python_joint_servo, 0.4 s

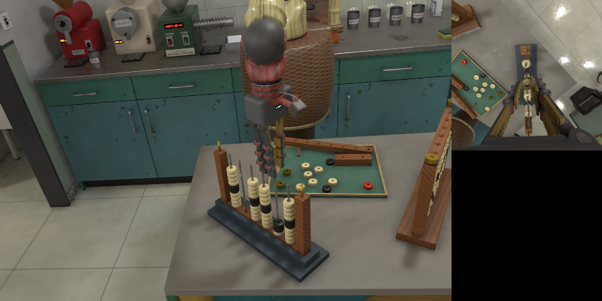R joints 6 53 11 52 0 64 130, 818 -79 262, -1 0 -100, 70 -72 -1, 25. Torso joints 417. Base. Camera 1549 -79 781, -83 -12 -54, -6 99 -12
arm.servo_j([0.102, 0.917, 0.189, 0.916, 0.001, 1.122, 2.268])
arm.gripper.move(0.025)
torso.move(0.417)
base.move(0.000, 0.000, 0.000)

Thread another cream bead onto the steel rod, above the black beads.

arm.servo_j([0.100, 0.939, 0.209, 0.917, 0.002, 1.074, 2.269])
arm.gripper.move(0.019)
